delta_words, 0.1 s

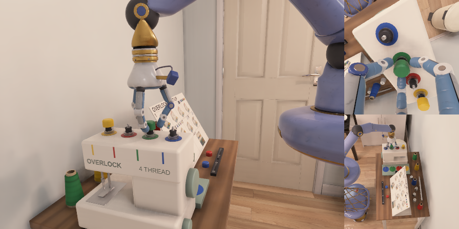R -62 139 508, 0 100 1, -97 0 -24, 35, tips 0 -26 146, 22 12 146, -22 13 146. Base. Camera 414, -1 23 97, 100 4 0

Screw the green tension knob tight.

R right 0 ccw 27 close 1t500501500i500500500m500500500
